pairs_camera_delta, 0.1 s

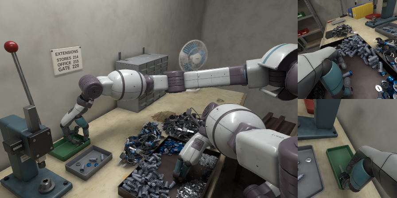R -313 181 892, 18 90 40, -97 22 -6, 18, tips 21 31 153, 23 84 155, 9 54 93. L 118 277 760, -25 83 50, 49 -34 80, 17, tips 24 -32 133, 26 -84 134, 8 -54 93. Camera 1290, 3 -93 -38

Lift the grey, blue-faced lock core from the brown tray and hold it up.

R: position x=+0 y=+5 z=+2 rotation rx=+0.2 ry=+0.2 rz=-0.5 grip=+2 thumb thumb_x=+0 thumb_y=-1 thumb_z=+0 index index_x=-1 index_y=+4 index_z=+0 middle middle_x=+0 middle_y=+0 middle_z=+0 | L: position x=-1 y=+4 z=+2 rotation rx=+0.1 ry=+0.2 rz=-0.2 grip=+1 thumb thumb_x=+0 thumb_y=+1 thumb_z=+1 index index_x=-1 index_y=-1 index_z=+2 middle middle_x=+0 middle_y=+1 middle_z=+1
